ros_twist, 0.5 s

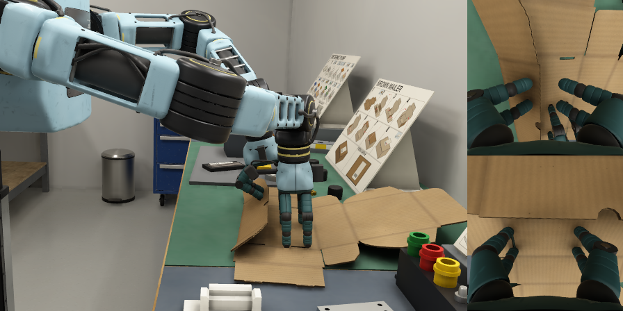R 517 -45 18, 9 1 -100, 12 99 2, 90, tips 19 -55 131, 19 52 132, -19 54 132, -19 -54 132. L 495 86 36, 26 -4 -96, 95 -14 26, 32, tips 19 24 109, 19 -24 110, -19 -26 110, -19 24 109. Base. Camera 314 -926 357, 9 97 -22, 100 -8 4

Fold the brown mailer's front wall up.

right_twist: {linear: {x: -0.008, y: 0.000, z: -0.015}, angular: {x: -0.11, y: -0.05, z: -0.02}}
right_gripper: {position: 0.087}
right_thumb: {thumb_x: -0.001, thumb_y: -0.006, thumb_z: -0.002}
right_index: {index_x: 0.000, index_y: 0.006, index_z: -0.002}
right_middle: {middle_x: 0.000, middle_y: 0.000, middle_z: 0.000}
right_ring: {ring_x: 0.000, ring_y: 0.000, ring_z: 0.000}
left_twist: {linear: {x: 0.021, y: -0.011, z: -0.045}, angular: {x: 0.02, y: 0.08, z: -0.03}}
left_gripper: {position: 0.031}
left_thumb: {thumb_x: 0.000, thumb_y: 0.000, thumb_z: 0.000}
left_index: {index_x: 0.000, index_y: 0.000, index_z: 0.000}
left_middle: {middle_x: 0.000, middle_y: -0.001, middle_z: 0.002}
left_ring: {ring_x: 0.000, ring_y: 0.000, ring_z: 0.000}
cmd_vel: {linear: {x: -0.001, y: 0.000}, angular: {z: 0.002}}
